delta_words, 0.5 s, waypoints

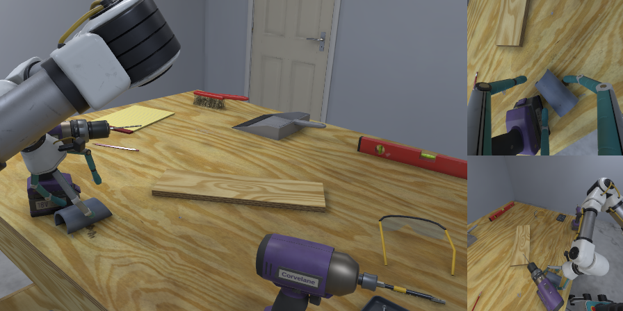R -328 477 865, 25 85 45, -42 52 -74, 91, tips 0 -52 200, 45 26 199, -45 26 199. Base. Camera 534, 1 38 92, 100 -4 0

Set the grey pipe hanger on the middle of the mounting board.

R left 1 down 27 away 3 tipaway 0 close 17t500510500i490495500m510494500 B500500500
